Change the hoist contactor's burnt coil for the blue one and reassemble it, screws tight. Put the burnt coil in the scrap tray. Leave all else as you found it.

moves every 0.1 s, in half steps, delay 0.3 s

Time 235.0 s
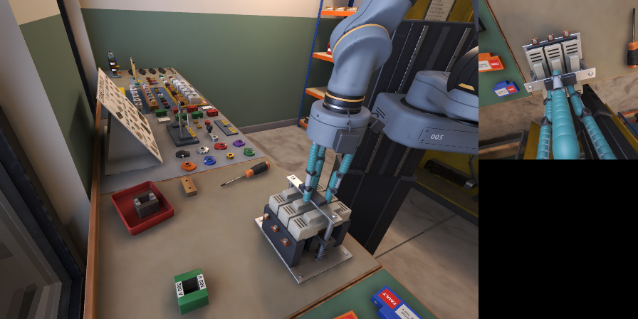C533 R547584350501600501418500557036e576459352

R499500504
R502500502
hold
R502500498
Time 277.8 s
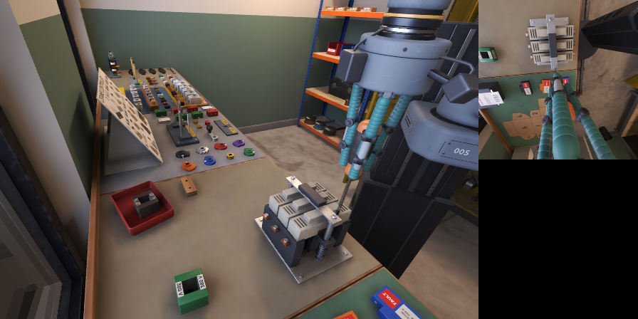C533 R553554334501600503533497594029e604452334

R500500498500378498500
R498500500500378500500
R498500500500378500500
R500500500500380500500
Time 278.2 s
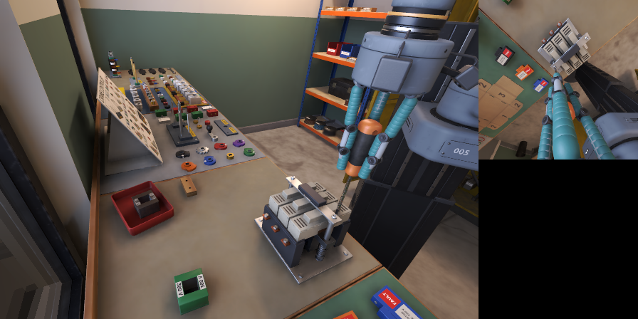C533 R553554335499600502457497590029e605451335

R500498498500378500500
R500500500502386500500
R500510500502428500500
R500518500
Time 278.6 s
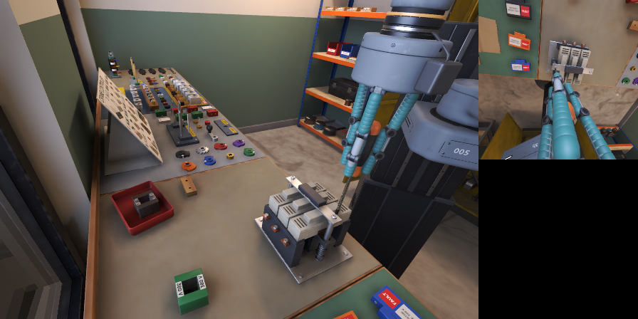C533 R553554334497600500401497511029e605450336

R500512500500496500500
hold
hold
R500504500500548498500
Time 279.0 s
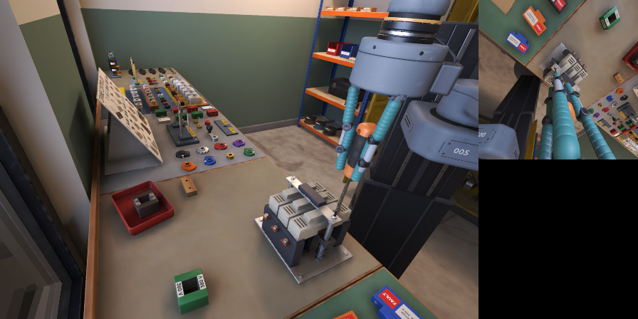C533 R552556334498600499409497458029e603450336

R500504500498596498500
R502504500500616500500
R502504500500618500500
R502504500500618500500
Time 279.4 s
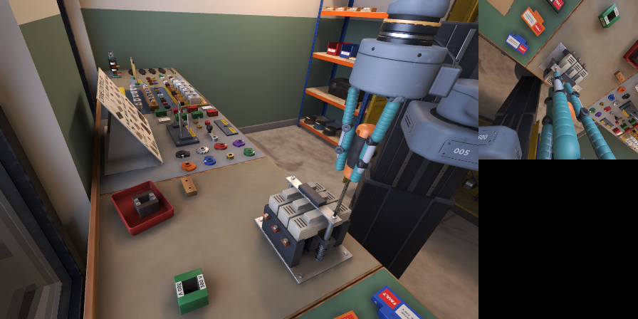C533 R552556334498600499405497469029e603450336

R502504502498618500500
R502504500498618500500e499510494
R504504500498618500500
R504504498500618500500
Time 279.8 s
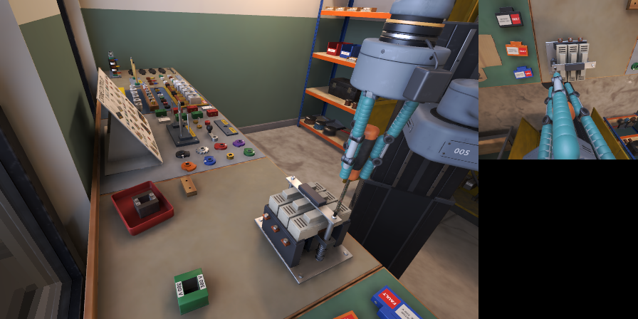C533 R553556334497600502414497551029e604450335

R504504498498618500500
R502504500498618498500
R502504500496618498500
R504504498498618500500
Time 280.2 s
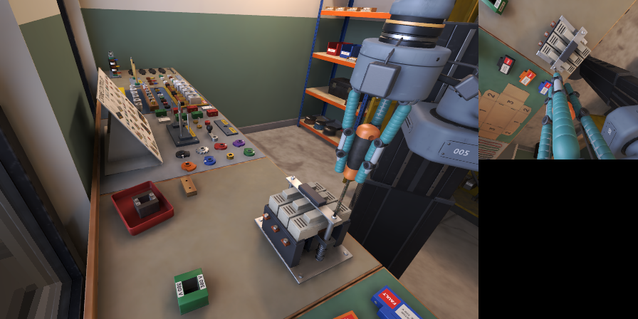C533 R553556334499600503482496598029e604452334

R504504496498618500500
R502504496498618498500
R502504496498618498500
R502504496498618500500
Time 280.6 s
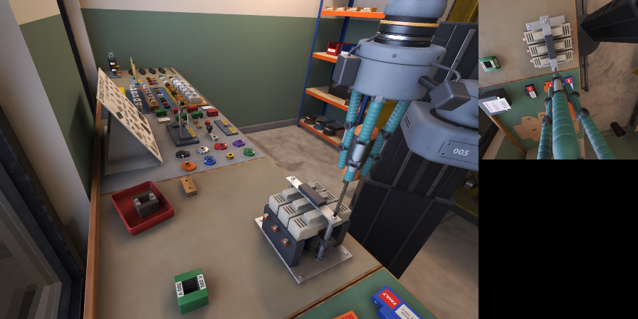C533 R553556335501600502563498578029e603452334

R502504496498618500500
R500504496498618500500
R500504496498618500500
R500504498498618500500
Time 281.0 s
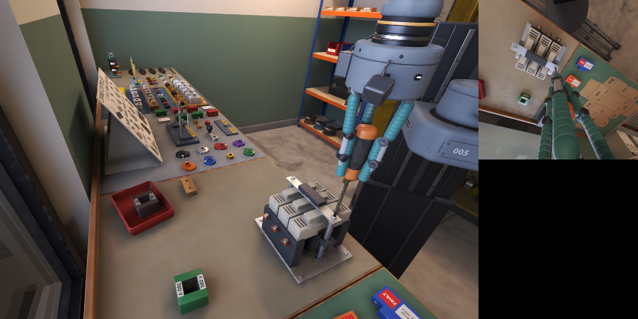C533 R553556334502600501600498504029e602453334

R500504498498610500500
R500502498498562500500
R500498498498510500500
R500492498498478498500
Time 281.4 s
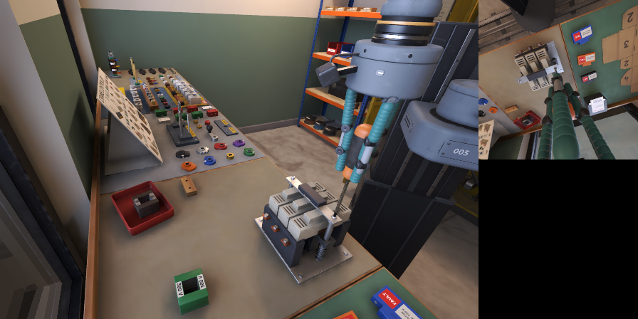C533 R553556334502600499568498427029e603453335

R500486498500458498500
R500488500500426500500
R500496500500396500500
R502500502500382500500
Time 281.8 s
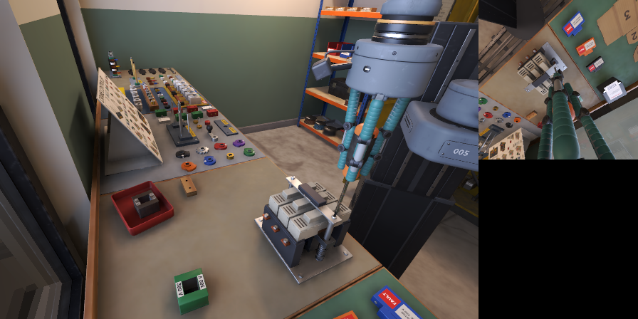C533 R553555334502600498553497415029e603453335

R500500502500380500500
R500500502500380500500
R502500500500380500500
R500500500500380500500
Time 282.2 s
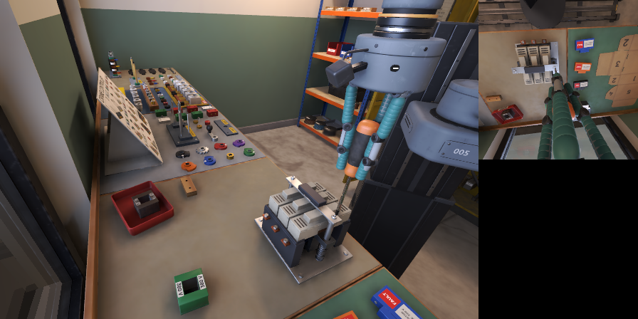C533 R553554334503600499595497468029e603452335

R500498502500378498500
R500500502500378498500e506502497
R500500502500380500500
R502500500500380500500
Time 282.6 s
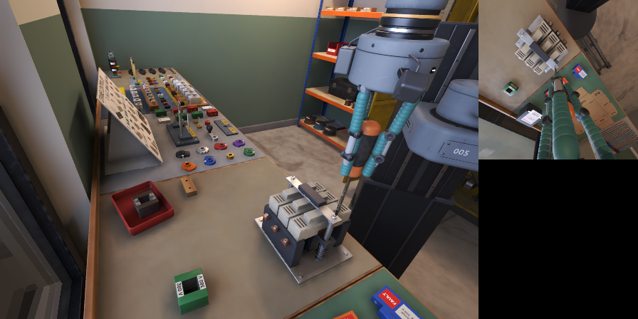C533 R553554334502600501584498554029e603452334

R500498500502378500500
R496500500502378500500
R498500500500378500500
R500500500500378498500
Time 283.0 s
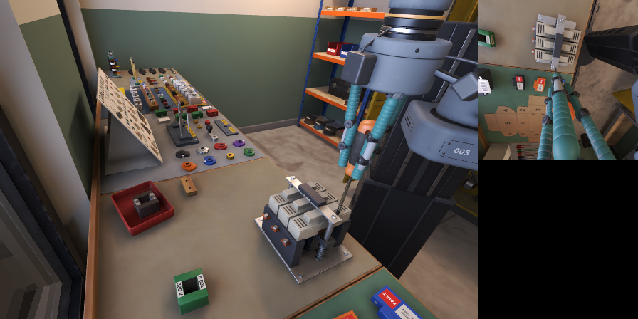C533 R553554334500600502511498599029e604452334

R500500500500380500500
R498500500500380500500
R498498500500378500500
R500500500502378498500
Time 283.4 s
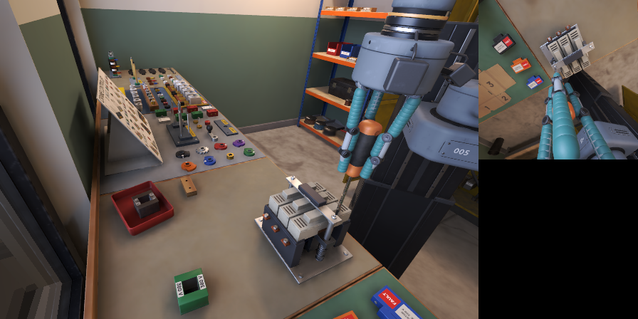C533 R553554334498600502429498570029e605451335

R500502500502388500500
R500510500500428500500
R500516500
R500512500500496500500
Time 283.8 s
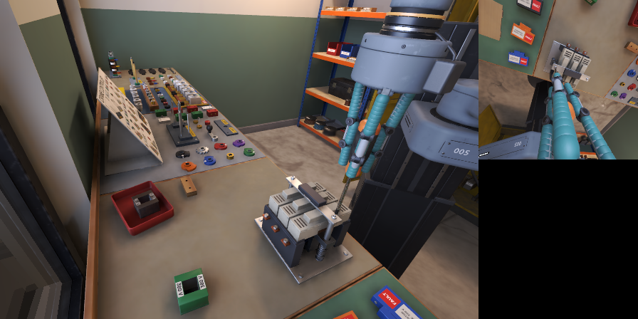C533 R553554334498600499401498489029e605450336

hold
hold
R500504500500548500500
R500504500500596500500
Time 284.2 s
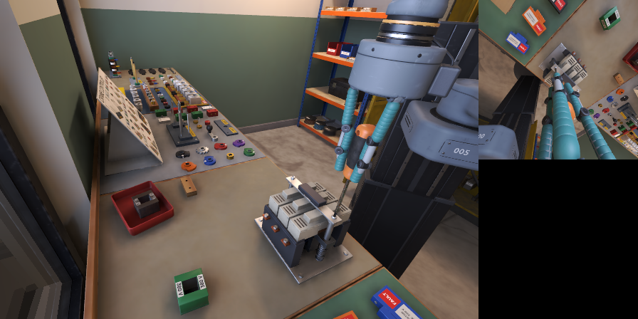C533 R553556334498600499409497458029e603450336

R502504500500616500500
R502504500498616500500
R502504502498618500500
R502504500498618498500
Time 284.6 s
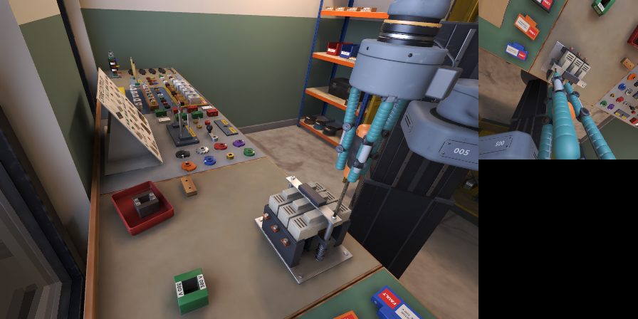C533 R553556334497600500401497490029e604450336

R502504500500618498500
R502504500500618498500
R504504500498618500500
R504504500498618500500
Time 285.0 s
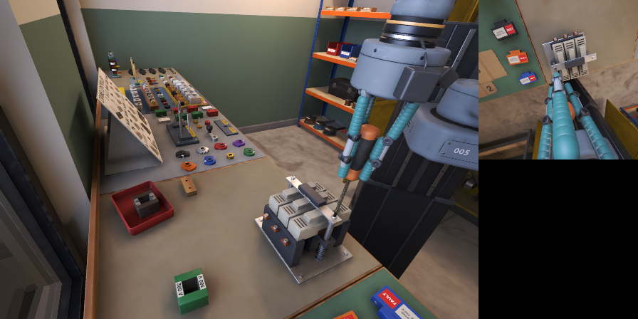C533 R553556334497600502427497568029e604451335

R504504498498618500500
R504504498498618498500
R502504498498618498500
R502504498498620498500
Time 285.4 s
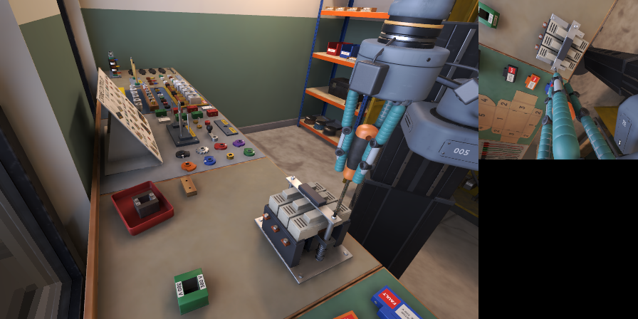C533 R553556335499600503503497600029e603451334

R504504496498618500500
R504504496498618500500
R502504496498618500500
R500504496498618498500
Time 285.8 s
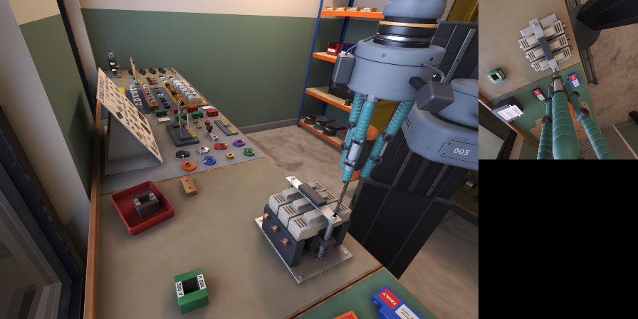C533 R553556335502600502578497563029e602452334

R500504496498618498500
R500504498498618500500
R502504498498618500500
R500504498498610500500
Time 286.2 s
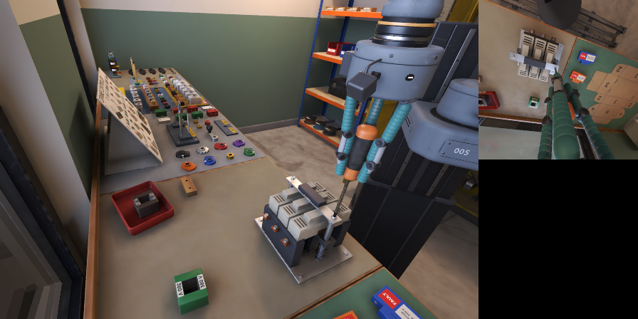C533 R553556334502600500598498482029e602453334

R500502498498564500500
R500498498498512500500
R500492498500478500500
R500486498500458500500
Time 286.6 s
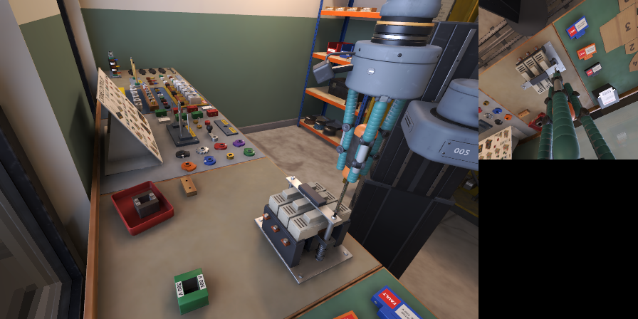C533 R553556334501600498553498415029e603453335

R502488498498426498500e504502500
R502496500500396498500
R500500500500382500500
R500500500500380500500
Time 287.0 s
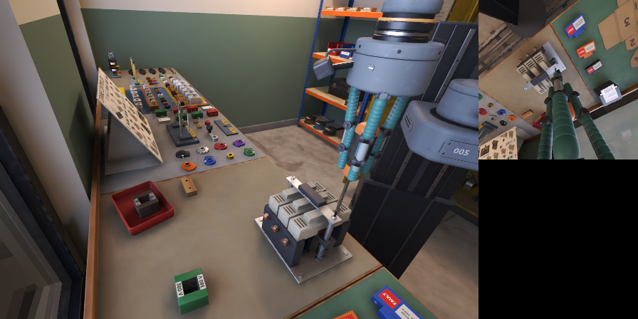C533 R553555334501600498560498420029e603452335

R500500502500378500500
R500500502500378500500
R500500500500380500500
R500500502500380500500
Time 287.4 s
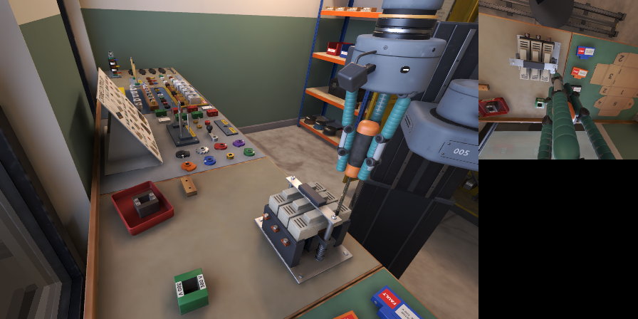C533 R553554334503600500599497489029e603453335

R500500502500378500500
R500498502500378500500
R500498500500380500500
R500500500502380498500
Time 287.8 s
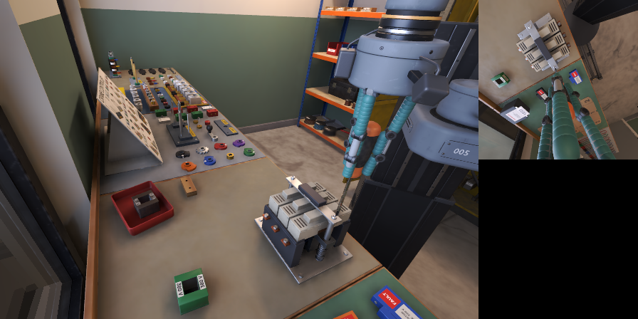C533 R553554334502600502570498571029e603452334

R498500500502378498500
R498500500500378500500
R500500500500378500500
R500500500500380500500
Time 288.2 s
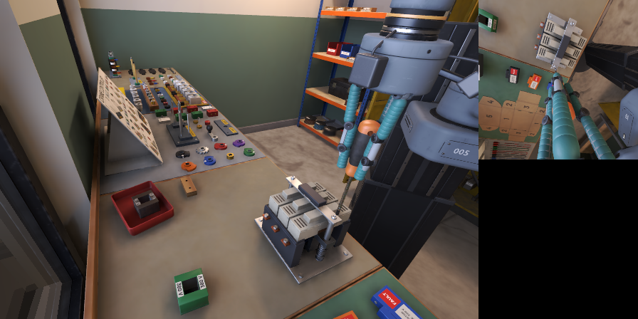C533 R553554334500600502489498599029e604451335

R498500500500380500500e502502500
R498500500500378498500
R502498500502378500500
R500500500502386500500
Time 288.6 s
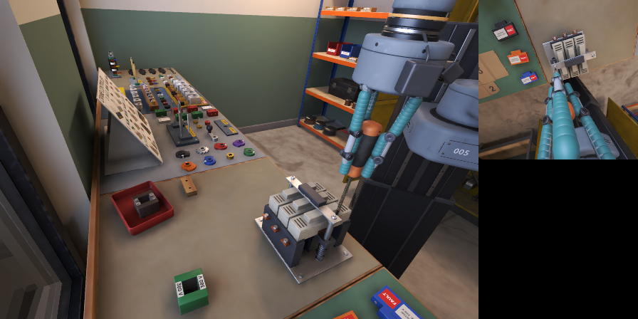C533 R553554334497600501415497553029e605450335

R500510500500430500500
R500518500500474500500
hold
R502504498
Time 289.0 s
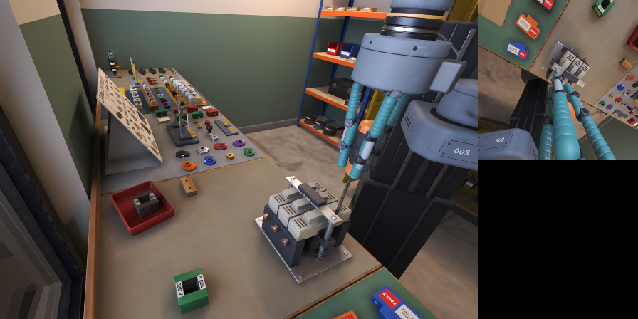C533 R553554334498600499405497469029e605450336

hold
R500504500
R500504500500508498500
R500504500500544498500
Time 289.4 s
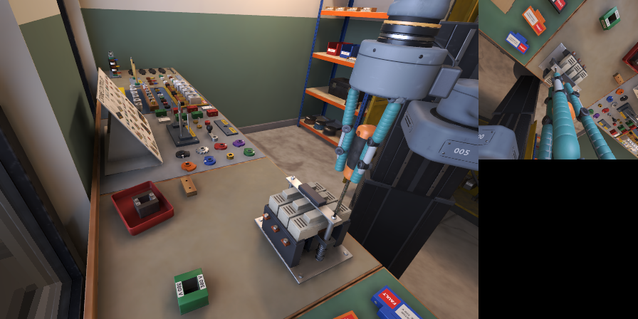C533 R553556334497600499409497458029e604450336

R500504500500582500500
R502504500500602500500
R502504502498606500500
R502504502498606500500
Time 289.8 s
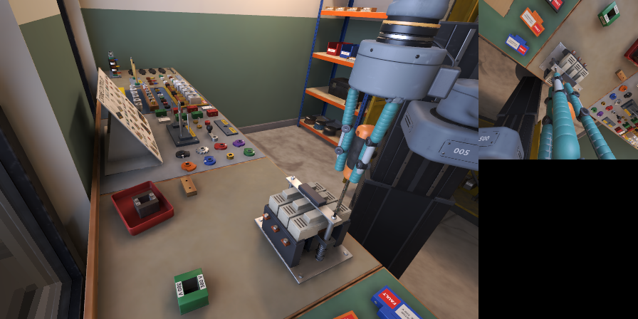C533 R552556334498600499405497470029e604450336

R502504500500606498500
R502504500500606498500
R502504500498606500500
R504504500498606500500
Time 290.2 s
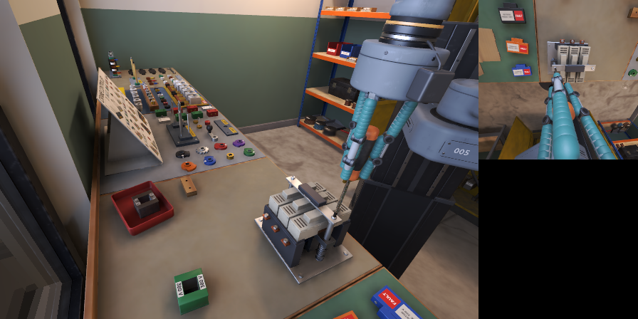C533 R553556334497600501406497534029e604451335

R504504500498606498500
R502504498498606498500
R504504498498608498500
R504504498498608498500
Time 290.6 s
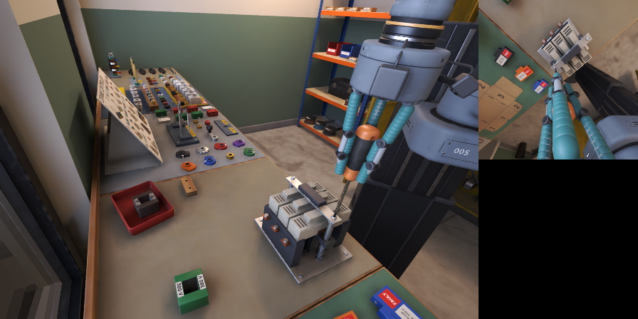C533 R553556335498600502465497594029e604451334

R504504498498602498500
R504504498498566498500
R504504498498528498500
hold
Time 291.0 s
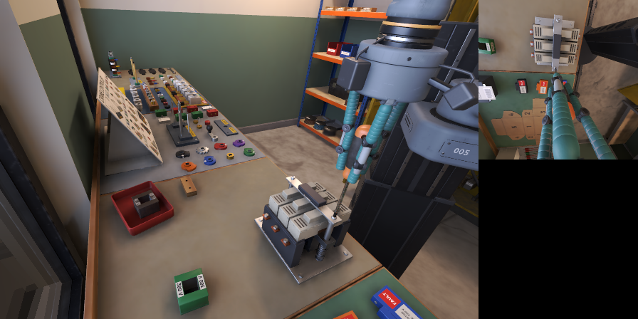C533 R553556335500600503539497592029e603452334

R502504498500506498500
hold
hold
R502504498498550498500
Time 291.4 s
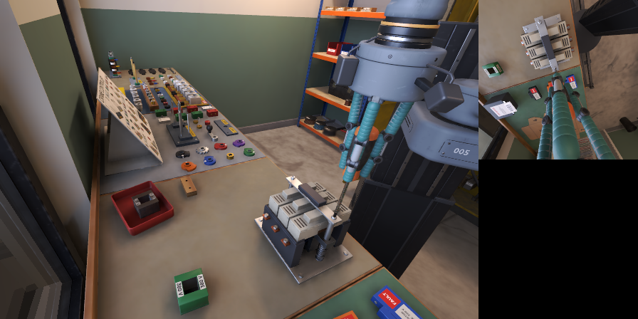C533 R553556334501600502562498578029e603452334

R502504498498586498500
R502504498498568498500
R502504500500530500500
hold
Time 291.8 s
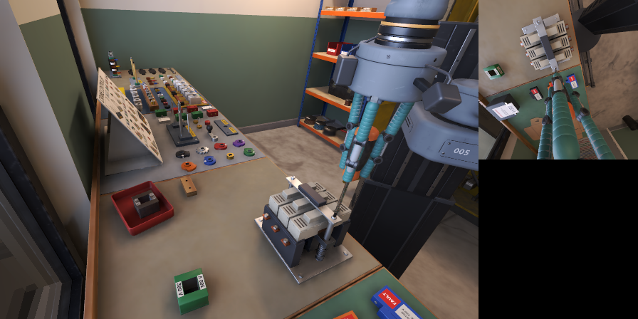C533 R553556334501600502571498570029e602452334

hold
R502504500500496498500
R502502500500488498500
R502496500500490498500
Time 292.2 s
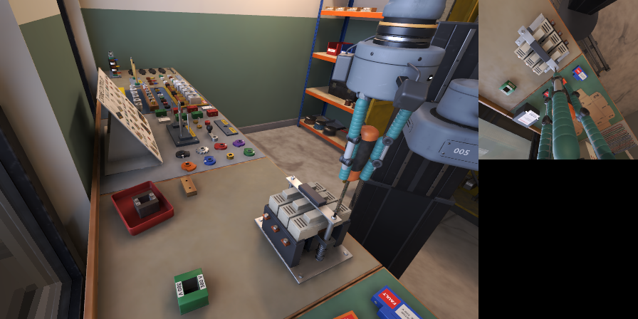C533 R553556334501600501588498548029e602452334

R502488500
R502484500
R500484502500496500500
R497490506500480500500
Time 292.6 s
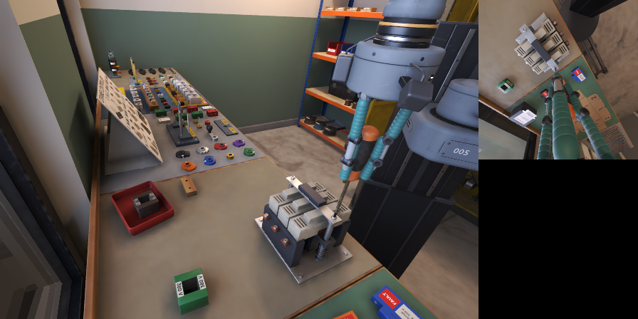C533 R553556334502600501585498553029e602452334

R493494513500462500500
R490498521498440500500
R486498527498422500500
R485498532498414500500
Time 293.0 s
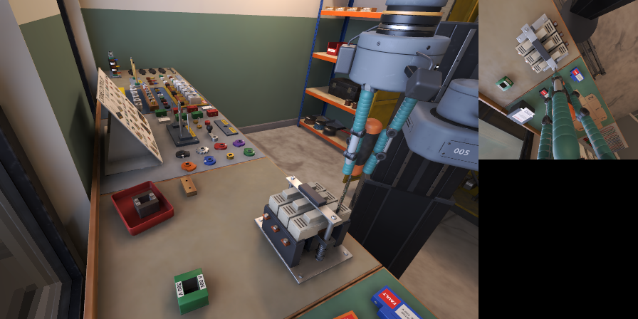C533 R553553335502600501581498558029e603452335

R487498531498412500500
R487500529500412500500
R487500529500412500500
R487498529500412500500
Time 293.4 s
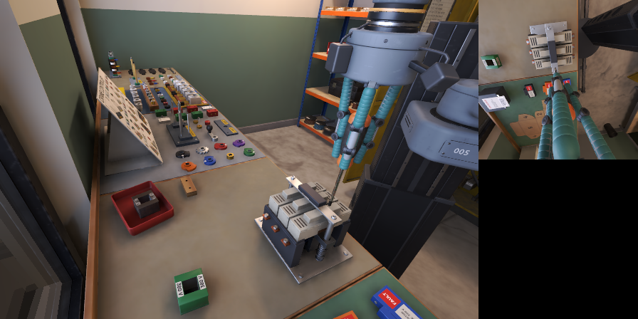C533 R550553340501600500541499591029e601451337

R487498531500412500500
R487498531500412502500e491508509
R487498529500412502500e493506509
R489498529500412502500
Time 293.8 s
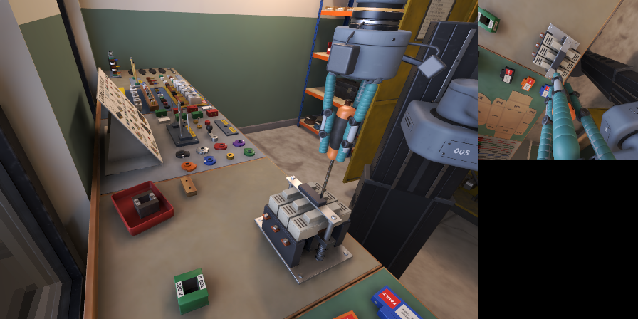C533 R548553346501600500477500597029e599451340

R487498529502412502500
R485498532500412500500
R487498529500412500500
R487498529500412502500
